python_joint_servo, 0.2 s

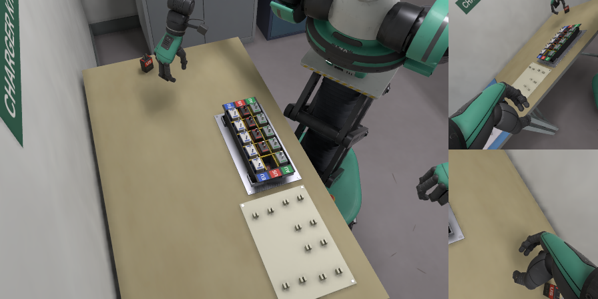R joints 121 111 -110 126 75 -73 24, 367 -433 910, -23 3 -97, 97 -11 -23, 41, tips 15 19 124, 24 75 125, 7 75 126, -10 40 66, -21 39 59. L joints 59 107 -48 115 130 -60 -48, 401 372 1005, 3 -4 -100, -62 78 -5, 13, tips 15 -33 124, 24 -61 126, 6 -61 125, -10 -41 66, -22 -39 60. Torso joints 221. Base. Camera 1029 246 1751, -48 -35 -80, -60 80 0
right.servo_j([2.111, 1.931, -1.926, 2.191, 1.308, -1.272, 0.412])
right.gripper.move(0.041)
right.move_thumb(0.015, 0.019, 0.124)
right.move_index(0.024, 0.075, 0.125)
right.move_middle(0.007, 0.075, 0.126)
right.move_ring(-0.010, 0.040, 0.066)
right.move_little(-0.021, 0.039, 0.059)
left.servo_j([1.036, 1.873, -0.838, 2.004, 2.266, -1.042, -0.839])
left.gripper.move(0.013)
left.move_thumb(0.015, -0.033, 0.124)
left.move_index(0.024, -0.061, 0.126)
left.move_middle(0.006, -0.061, 0.125)
left.move_ring(-0.010, -0.041, 0.066)
left.move_little(-0.022, -0.039, 0.060)
torso.move(0.221)
base.move(0.000, 0.000, 0.000)

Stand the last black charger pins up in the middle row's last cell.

right.servo_j([2.146, 1.984, -1.933, 2.051, 1.373, -1.257, 0.150])
right.move_index(0.024, 0.074, 0.125)
right.move_middle(0.007, 0.074, 0.126)
left.servo_j([1.035, 1.871, -0.838, 2.003, 2.263, -1.042, -0.838])
left.gripper.move(0.014)
left.move_ring(-0.010, -0.041, 0.065)
left.move_little(-0.021, -0.039, 0.060)
